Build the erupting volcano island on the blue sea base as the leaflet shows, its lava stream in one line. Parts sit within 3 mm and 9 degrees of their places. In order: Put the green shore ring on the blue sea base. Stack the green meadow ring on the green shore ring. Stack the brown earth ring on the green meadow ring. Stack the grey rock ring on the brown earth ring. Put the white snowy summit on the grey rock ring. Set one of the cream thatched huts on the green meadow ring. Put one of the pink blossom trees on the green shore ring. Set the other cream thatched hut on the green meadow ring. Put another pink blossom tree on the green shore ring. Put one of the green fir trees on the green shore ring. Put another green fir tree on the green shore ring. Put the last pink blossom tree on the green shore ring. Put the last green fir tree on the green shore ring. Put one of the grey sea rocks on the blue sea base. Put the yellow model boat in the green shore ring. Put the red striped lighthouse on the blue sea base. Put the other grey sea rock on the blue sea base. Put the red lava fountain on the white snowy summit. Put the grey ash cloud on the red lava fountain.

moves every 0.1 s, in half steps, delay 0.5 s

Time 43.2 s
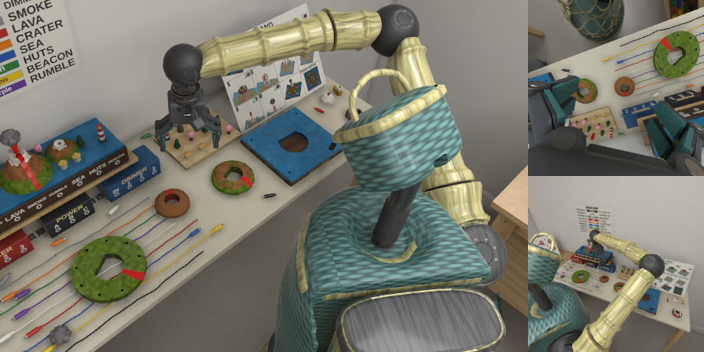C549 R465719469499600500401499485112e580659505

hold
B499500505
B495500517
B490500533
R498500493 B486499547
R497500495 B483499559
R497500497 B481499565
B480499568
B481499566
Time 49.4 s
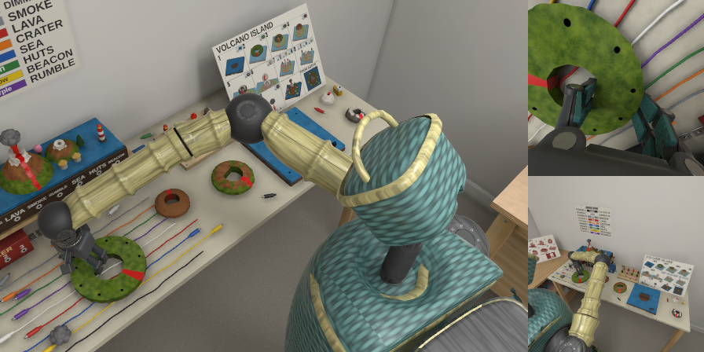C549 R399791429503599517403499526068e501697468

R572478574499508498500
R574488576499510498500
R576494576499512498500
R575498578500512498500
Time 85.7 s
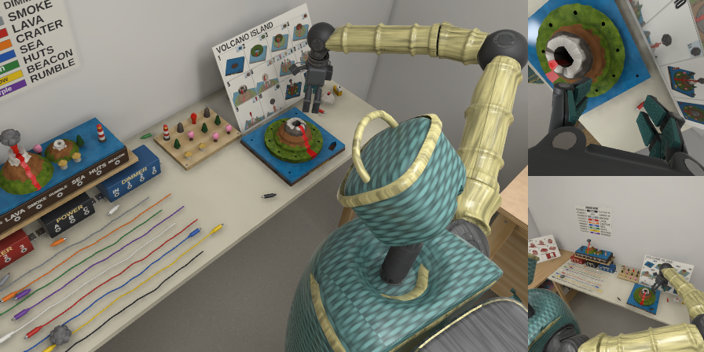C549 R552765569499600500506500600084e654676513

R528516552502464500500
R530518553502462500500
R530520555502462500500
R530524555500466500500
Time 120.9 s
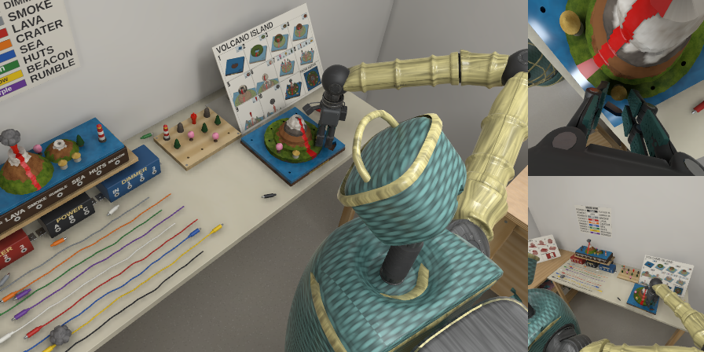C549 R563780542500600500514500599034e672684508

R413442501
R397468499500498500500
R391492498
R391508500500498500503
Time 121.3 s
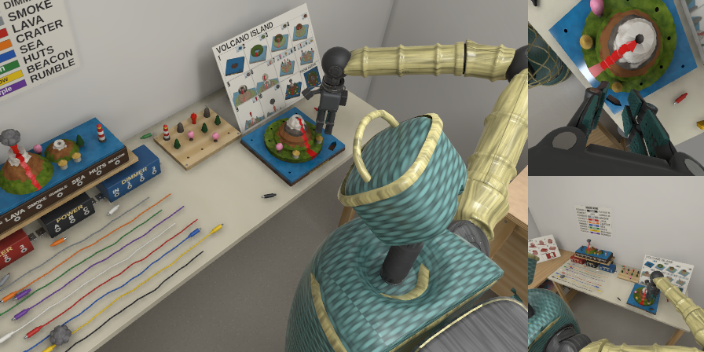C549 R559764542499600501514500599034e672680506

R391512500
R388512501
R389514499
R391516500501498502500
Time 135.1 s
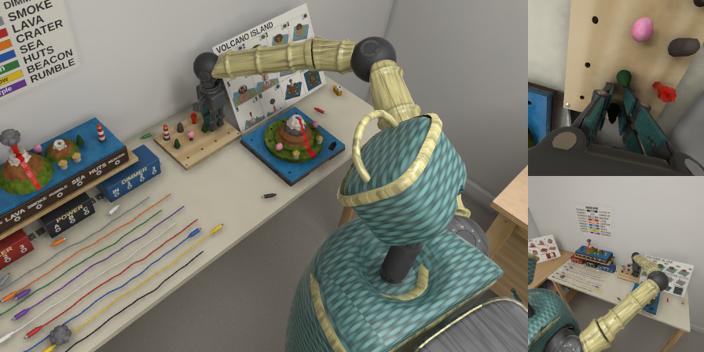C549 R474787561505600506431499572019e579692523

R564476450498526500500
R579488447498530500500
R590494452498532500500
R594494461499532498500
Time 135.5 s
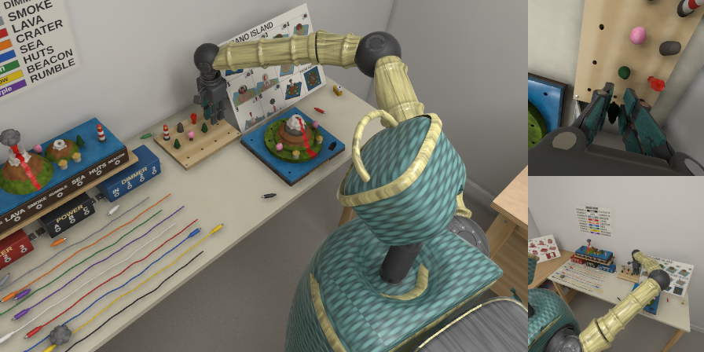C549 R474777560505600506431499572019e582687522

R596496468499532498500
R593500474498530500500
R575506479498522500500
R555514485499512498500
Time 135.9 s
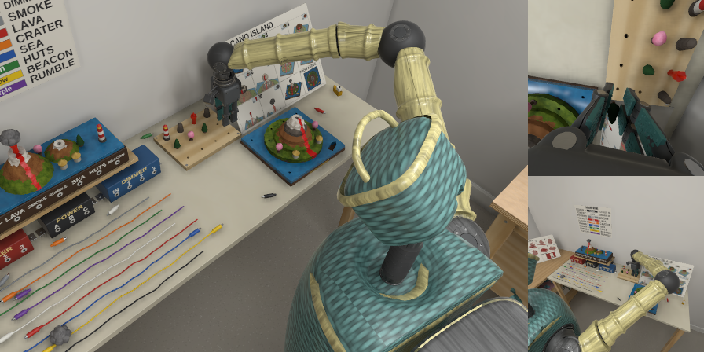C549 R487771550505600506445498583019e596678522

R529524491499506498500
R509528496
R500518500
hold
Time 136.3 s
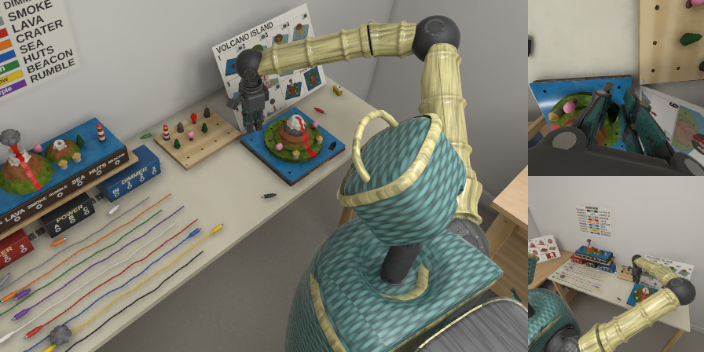C549 R507771542506600504465498594019e616673521

hold
R500500498
hold
hold
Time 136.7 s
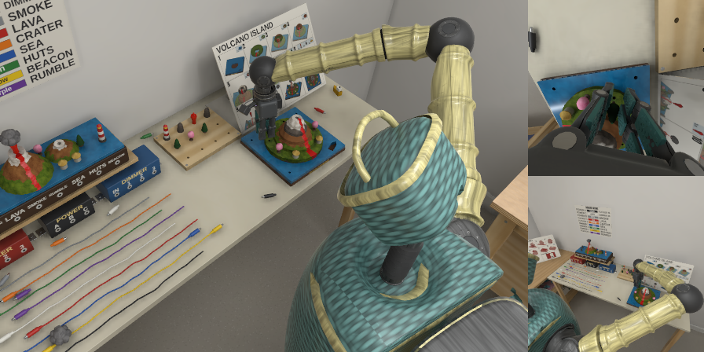C549 R515775540507600503471499596019e622674521

hold
R499500498
hold
R498500500
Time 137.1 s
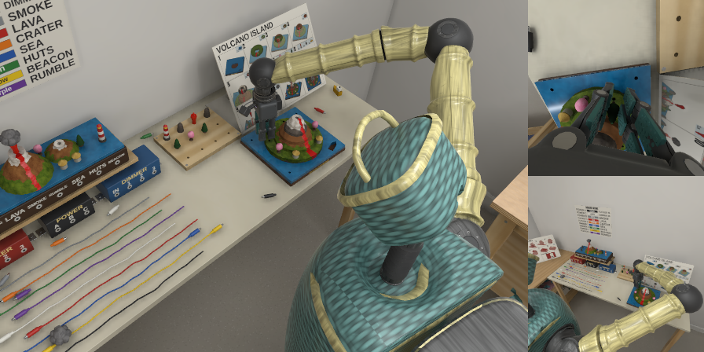C549 R515776540507600503471499596019e621675521

hold
hold
R500504500
R500510500
R498512500
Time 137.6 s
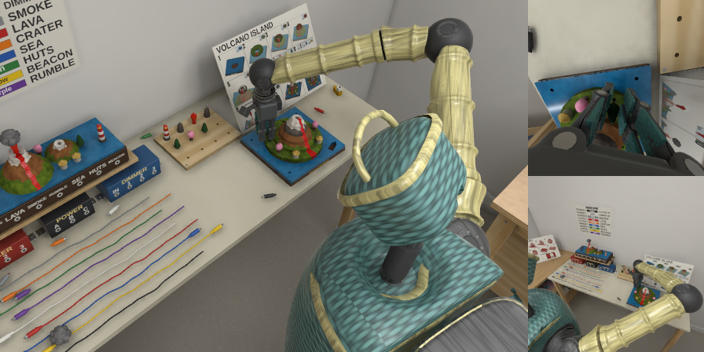C549 R515776540507600503471499596019e621675521

R499510498
R500510498
R500508500
R500504500
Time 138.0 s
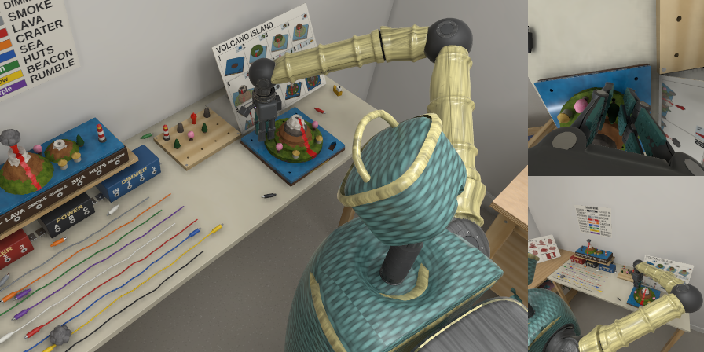C549 R515776540507600503471499596019e621675521

hold
hold
hold
hold
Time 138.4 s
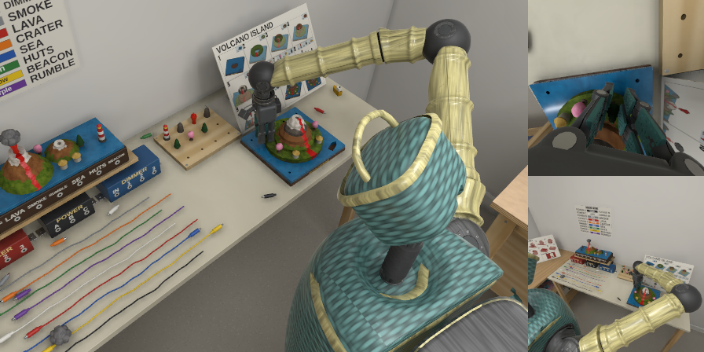C549 R515779540507600503471499596019e621676521

R500506500
R500510500
R498508500
R499502498500500500512
hold
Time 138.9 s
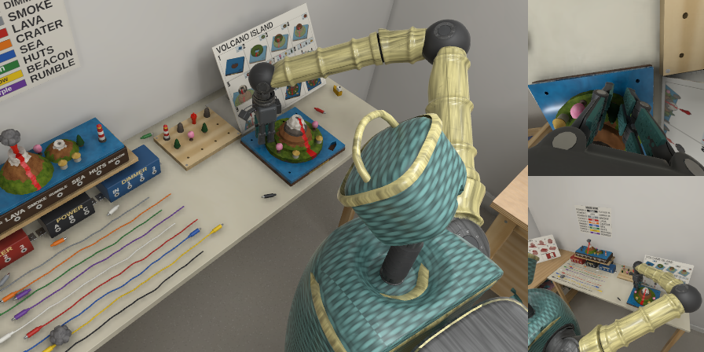C549 R515780540507600503471499596019e620676521

hold
R500500500
R500496500
R500478500
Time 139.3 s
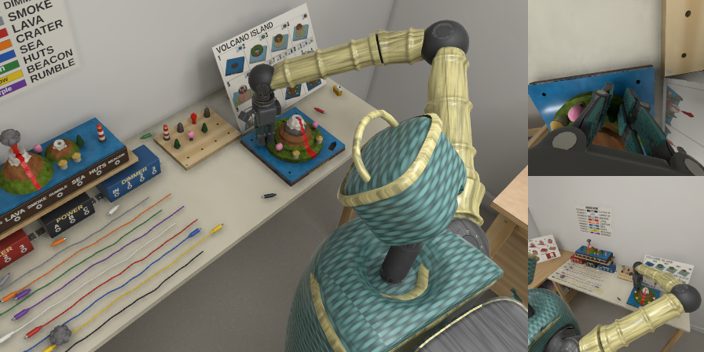C549 R515781540507600503471499596019e620677522

R498458500
R498446500
R494446500
R471460509500494500500
R444476519500486502500
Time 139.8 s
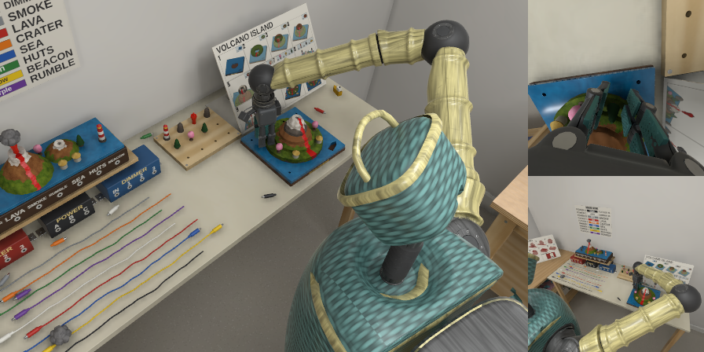C549 R515781540507600503471499596031e620677522

R419492527500476502500
R407498533499468504504
R405506534497464505500
R403508534497462505500
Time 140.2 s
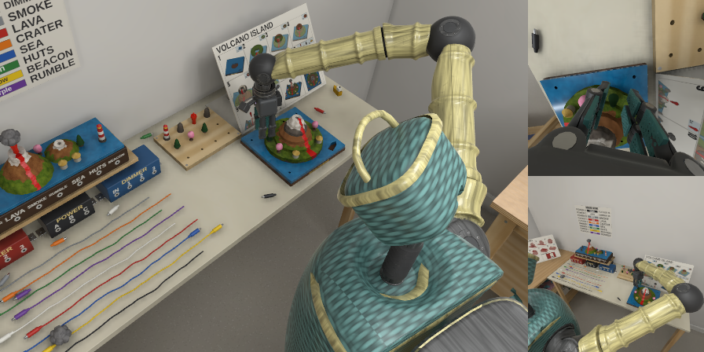C549 R514770540507600503471499596031e622672520

R403516534499462506500
R405526532499464506500
R419542527499470504500
R437558523499478504500
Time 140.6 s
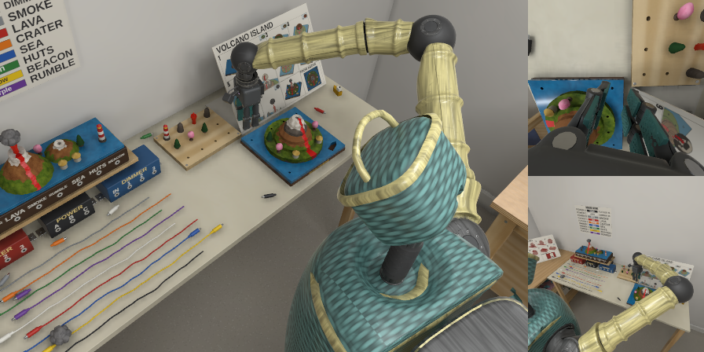C549 R499767546505600503455499589032e608674521

R464558514501488502500
R488546505
R500524500
hold
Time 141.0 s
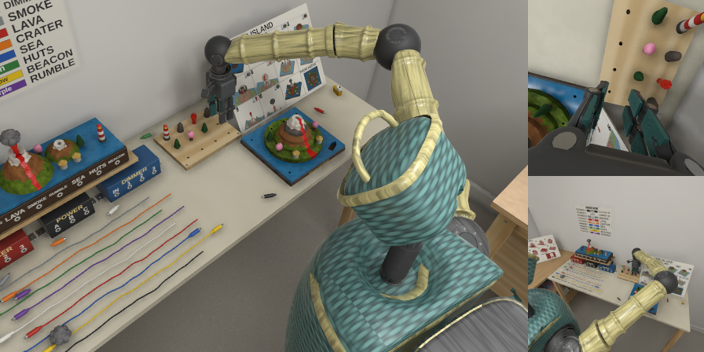C549 R478771554501600501432500574035e589683523

hold
hold
R500508498
R500518498500500502500
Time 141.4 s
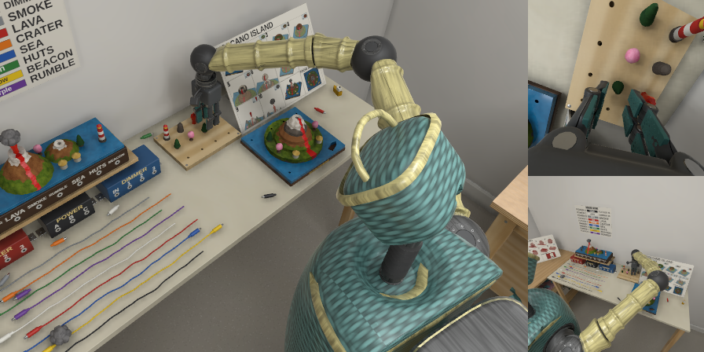C549 R469782557500600500425500566035e579692523

R500522500
R500518500
R500512500
R498506500
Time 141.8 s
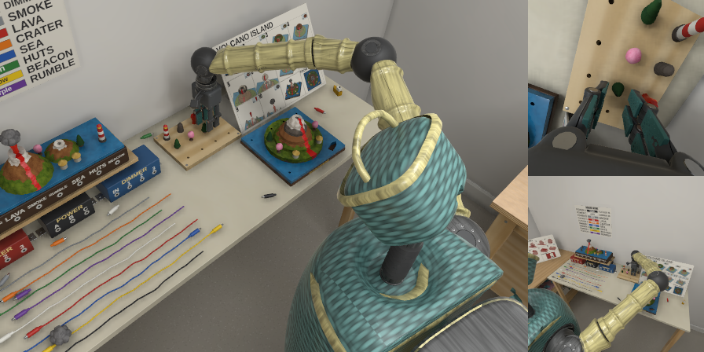C549 R469783557500600501425499566035e580693523

hold
R500500498
R500498498500500500479
hold
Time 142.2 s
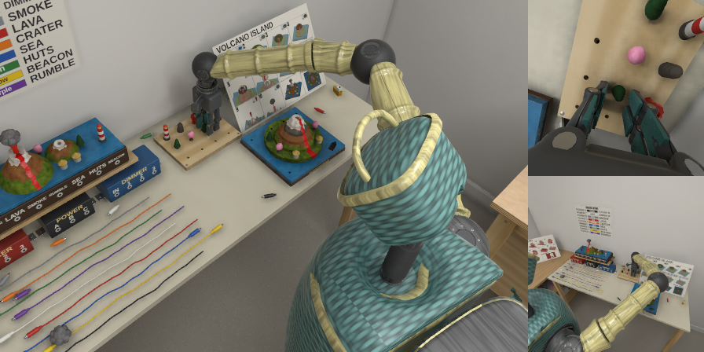C549 R469787557499600500425499566035e580695524

R500500500
hold
R500498500
R500484500
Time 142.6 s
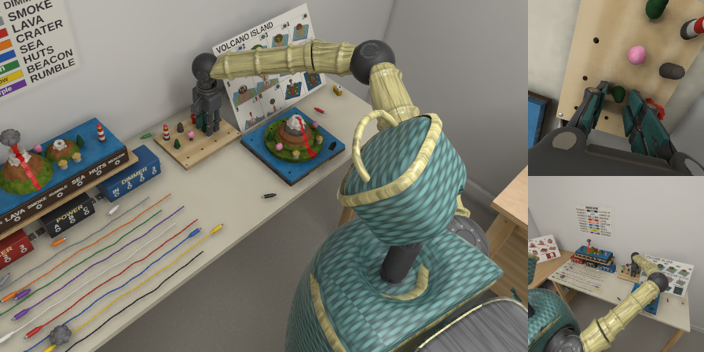C549 R469788557499600500425499566035e579695524

R501466496
R509442490500496500500
R519428482500490500500
R534438469500478500500
R546460462499468498500
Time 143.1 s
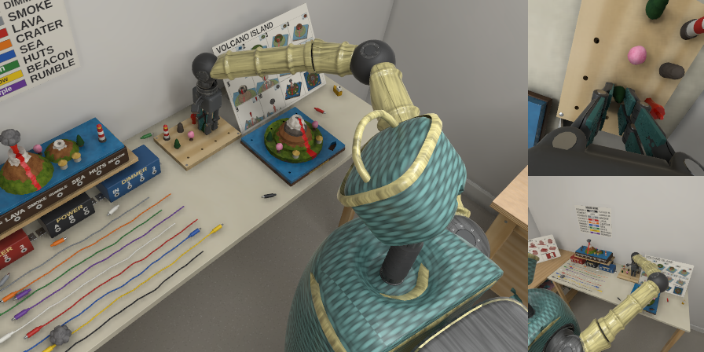C549 R469788557499600500425499566019e580695524

R561476472499464498500
R569482486498462500500
R574486502498462500500
R572488516499462498500
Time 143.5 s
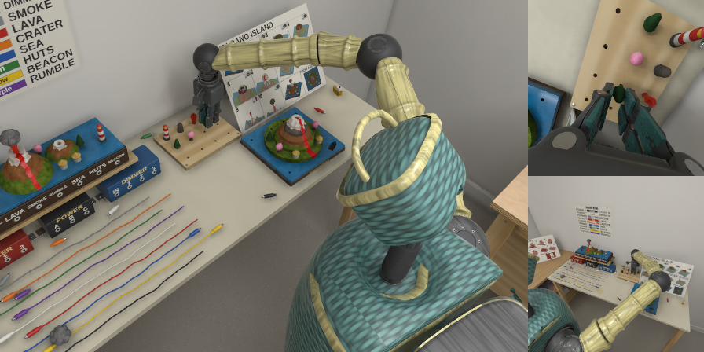C549 R471777555498600501423498563019e584689523

R570488524499462498500
R569488528500462500500
R568490531500462500500
R568490533500464498500
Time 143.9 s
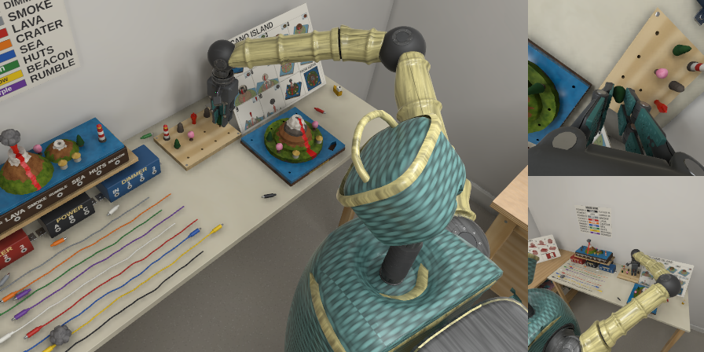C549 R483770549499600501409498541019e598684524

R568492533500464498500
R568492533500462498500
R570496534500462500500
R568506533500466500500
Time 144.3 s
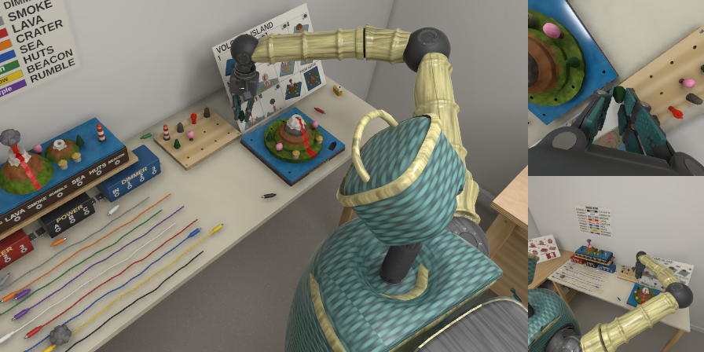C549 R499767553499600500401499513019e614685525

R562526532500474498500
R553542528500482498500
R531548516
R510540502500498500500
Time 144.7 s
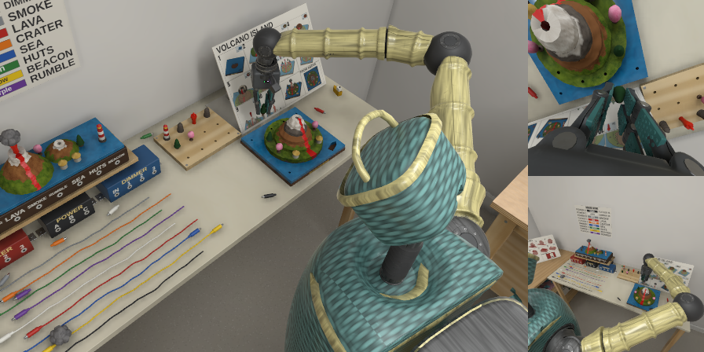C549 R515765560499600501401499484019e628687524

R500522498
hold
hold
hold
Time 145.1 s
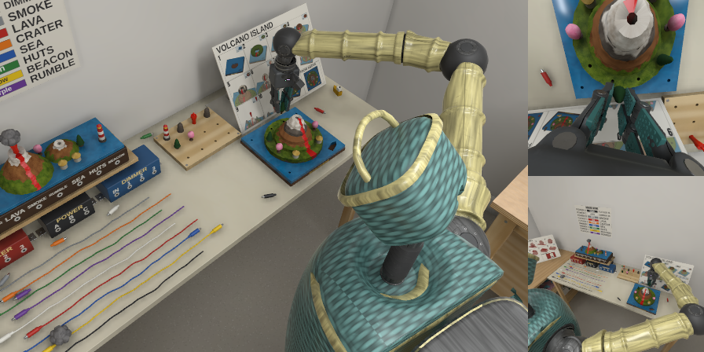C549 R529771567499600500407500464019e638691523

R498506500
R499510498
R499512498
R500510500
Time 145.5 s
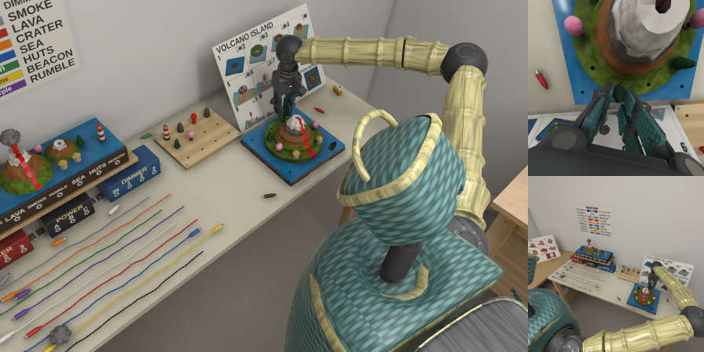C549 R530776568499600500407500463019e639693523

R500510500
R500508498
hold
R500502500
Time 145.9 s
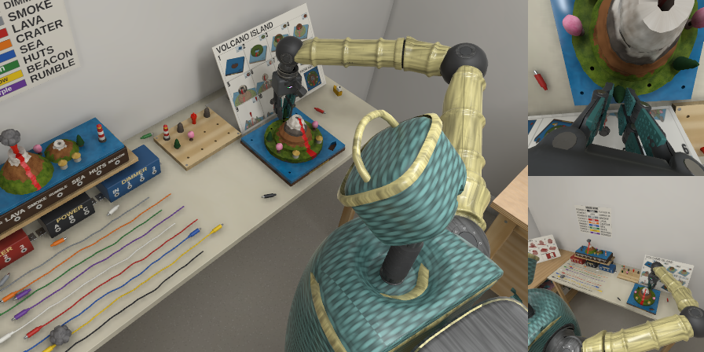C549 R530777568499600500407500463019e639694524

hold
hold
hold
R499504498
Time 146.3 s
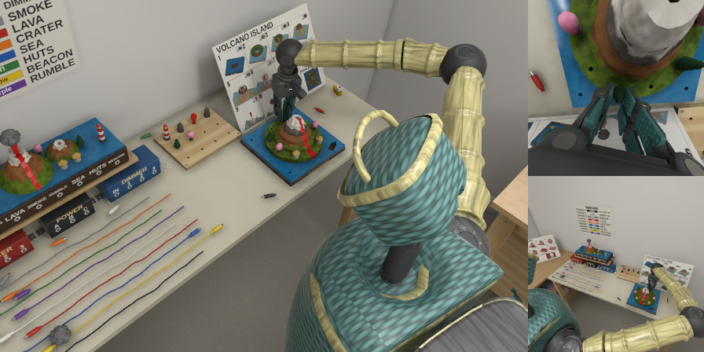C549 R530780567499600500407500463019e639695524

R499508498
R498508500
R500504500500500498513
hold
hold
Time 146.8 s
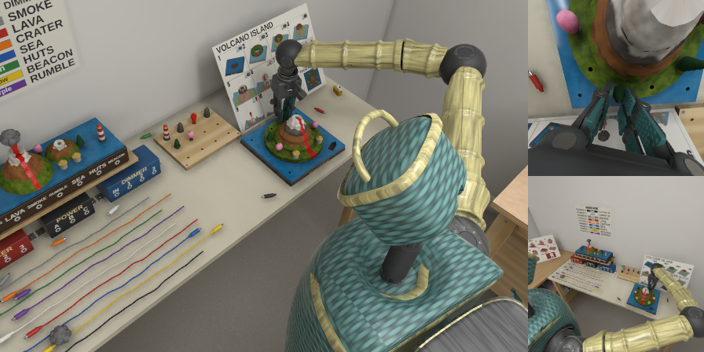C549 R530780568499600500407499463019e639695524

hold
R498494500
R498478500
R496456499
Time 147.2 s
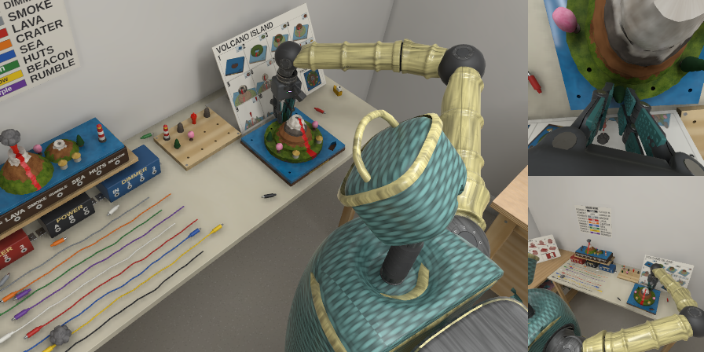C549 R530782567500600500407500463024e638695524

R491428496
R479410493
R460408488500496500500
R442418484500492500500
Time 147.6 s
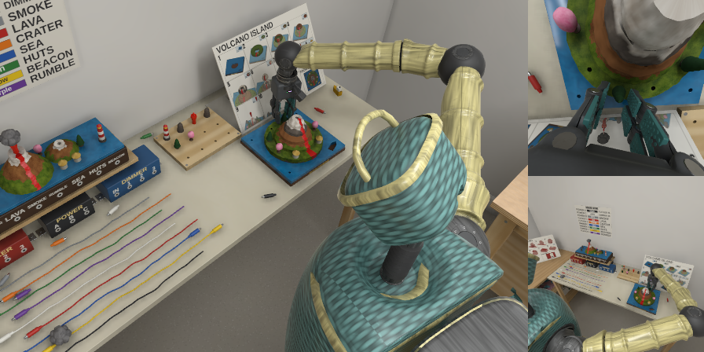C549 R530781568500600500407500463032e638695524

R423440479500488500500
R408464473500486500500
R398488471500484500500
R396506470500484500504
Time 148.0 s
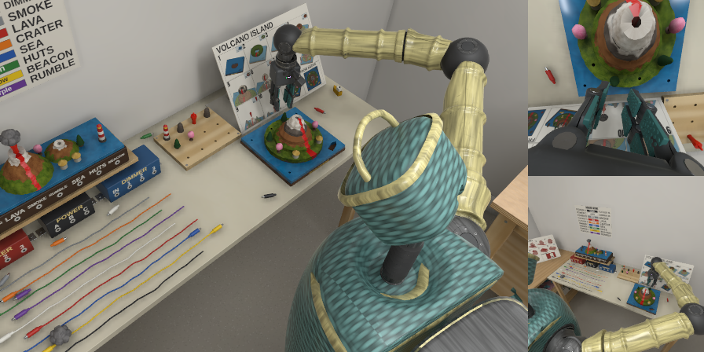C549 R527765567500600500407500463032e638689523

R399512469500486500500
R400512471502486500500
R398512471501486502500
R397516468500484502500
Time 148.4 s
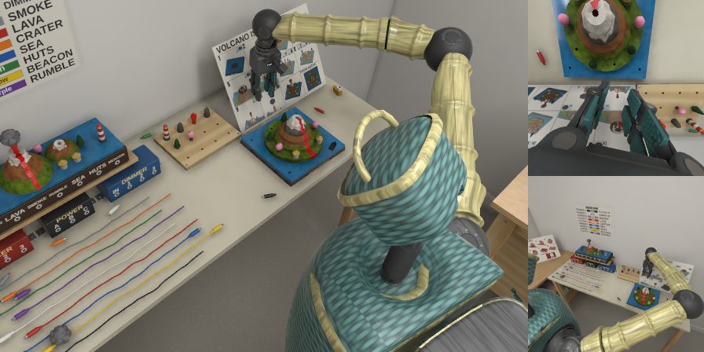C549 R506753561500600500412500453032e619682524

R400520471500484502500
R402528472501486502500
R412546474502486500500
R423564477500486500500
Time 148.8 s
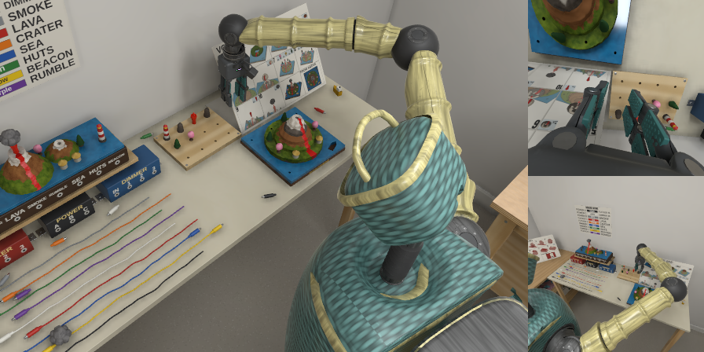C549 R487755556500600501417500444036e604683524

R444580484
R469584490501496502500
R489570495
R498548500
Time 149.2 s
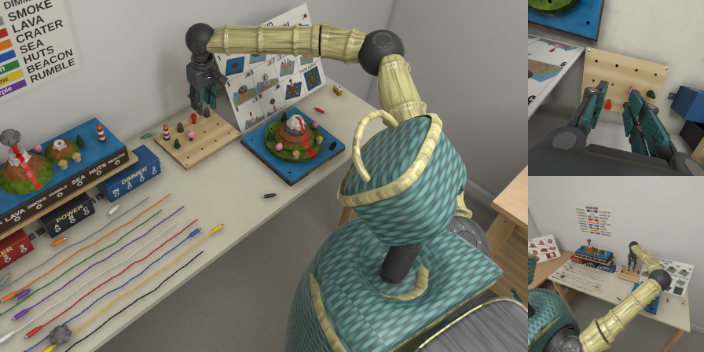C549 R464761550500600500424500435036e583687522

R502524500
hold
R500498500
hold
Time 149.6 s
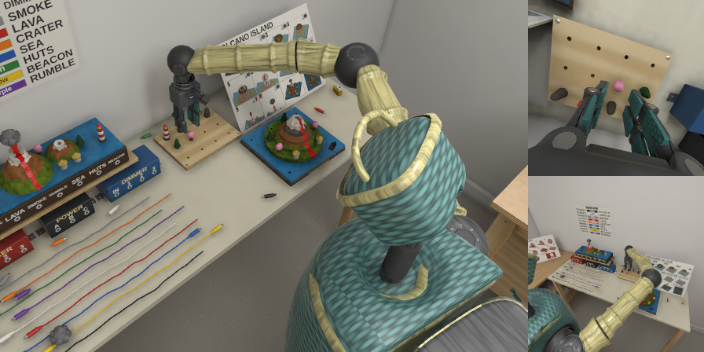C549 R454778547500600500428500431036e569696521

R500502500
R500510500
R500518500
R500520500
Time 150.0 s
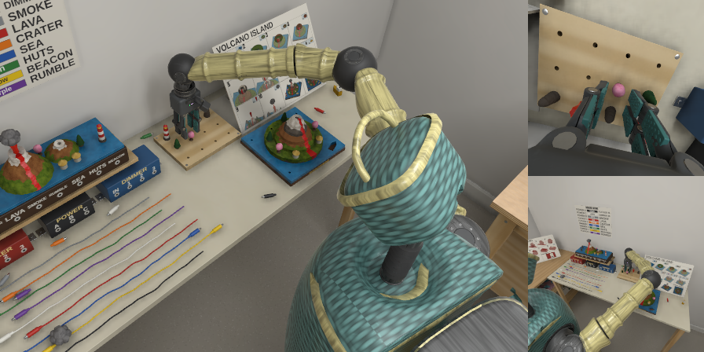C549 R454782547499600500428500431036e569699522

R500518500
R500512500
R500506500
hold
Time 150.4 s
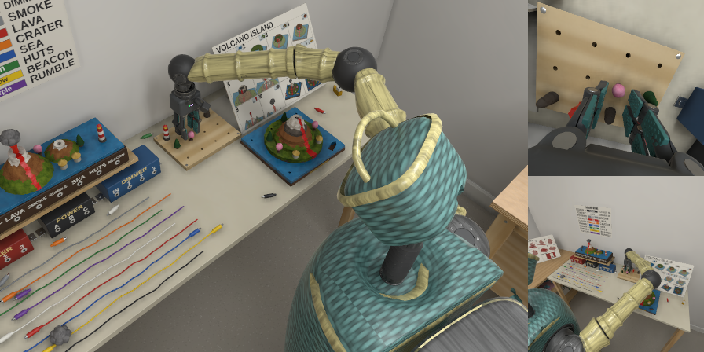C549 R454784547499600500428500431036e568700522

R500500498500500500479
hold
hold
hold
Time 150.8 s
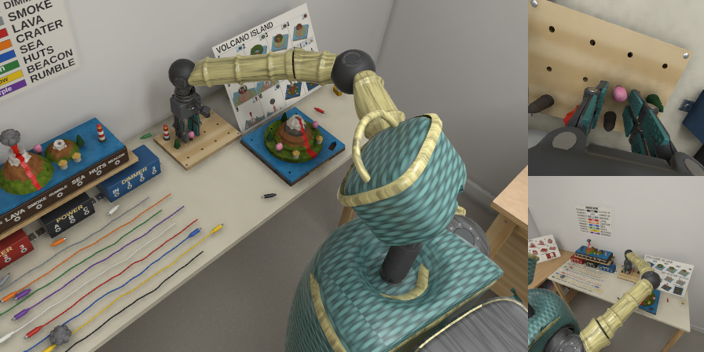C549 R454787548499600500428500431036e568702522

R500496500
R500484500500500500495
R502466500
R510442500
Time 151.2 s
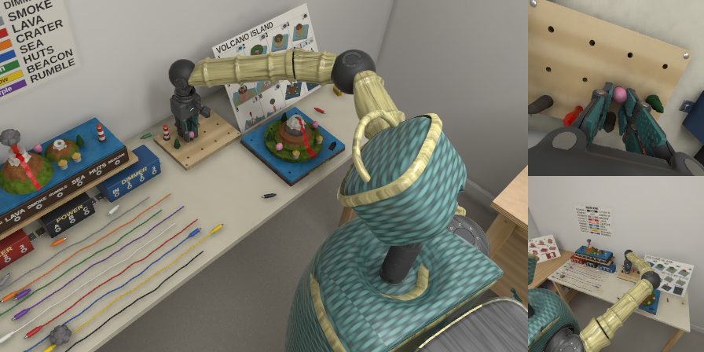C549 R454787547499600500428500431020e568702522

R520426503
R541420508500498500500
R564428510500496500500
R585446515498494500500
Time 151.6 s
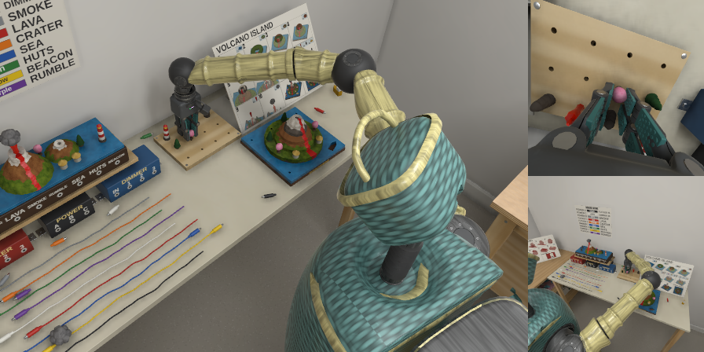C549 R454785548499600500428500431019e568701522

R599468516499494498500
R603490517499494498500
R605500518499492498500
R607506518498492500500
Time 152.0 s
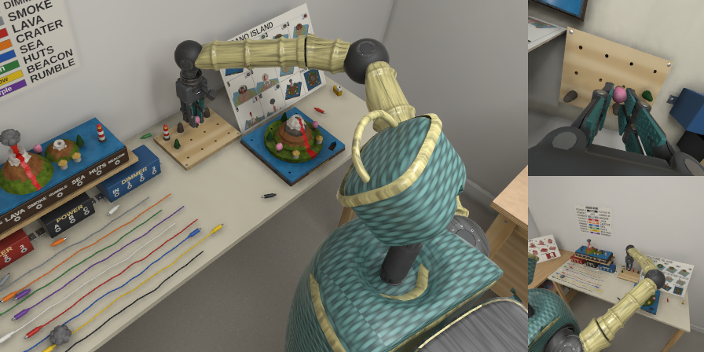C549 R461769549499600501429500430019e575693522

R607508518498492500500
R607512518499492498500
R603518517500494498500
R589528514500496498500
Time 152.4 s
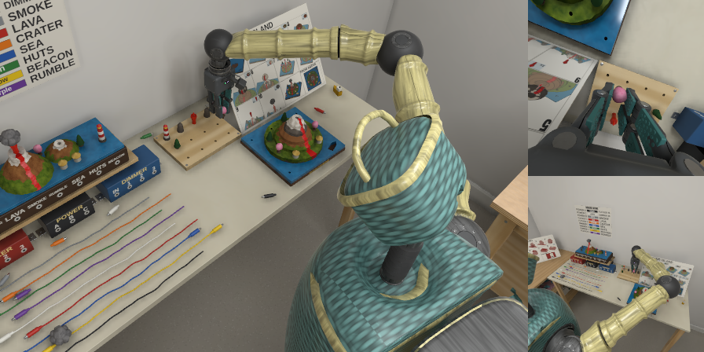C549 R482763552499600501432500427019e596688525

R571538511498496500500
R539542508
R512538503
R500522498
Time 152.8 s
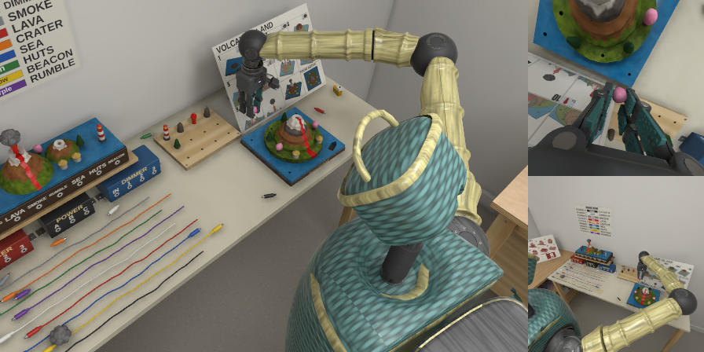C549 R508766556499600501437500422019e623689525

hold
hold
hold
R498506500500504500500
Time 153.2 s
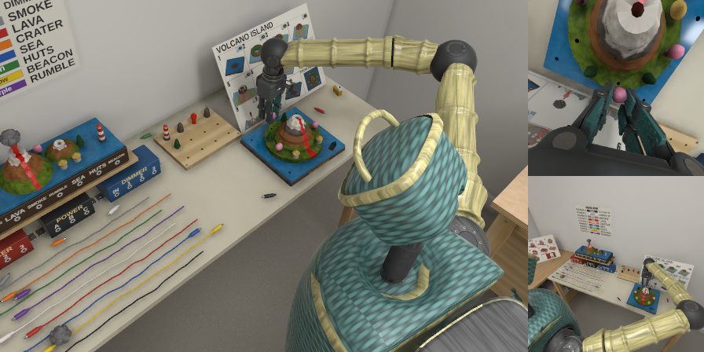C549 R518774558499600500438499421019e632693525

R498510500500508498500
R500512500
R500510500
R500510500
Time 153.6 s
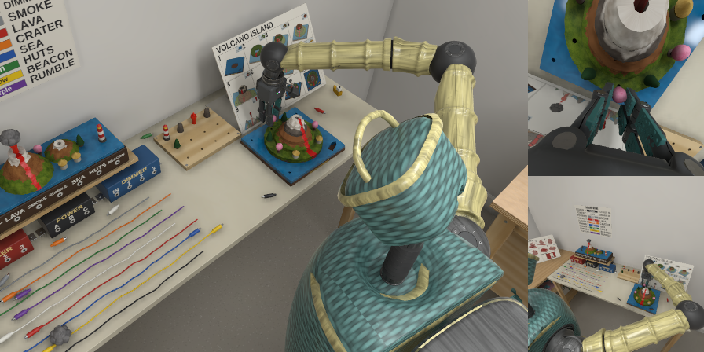C549 R518776557499600500438499421019e632694525

R500508498
hold
R498502500
hold
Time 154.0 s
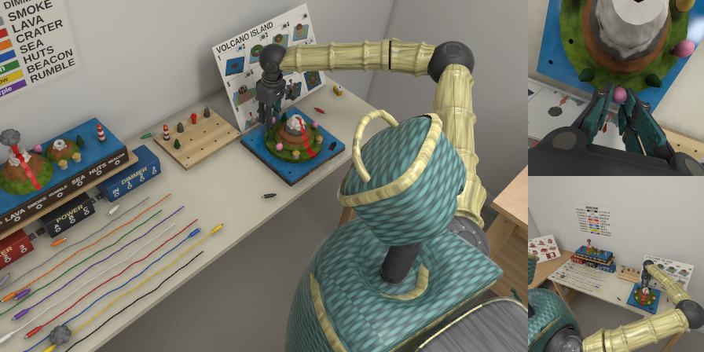C549 R518778557500600500435500424019e631694525

hold
R500504500
R500510500
R500510498
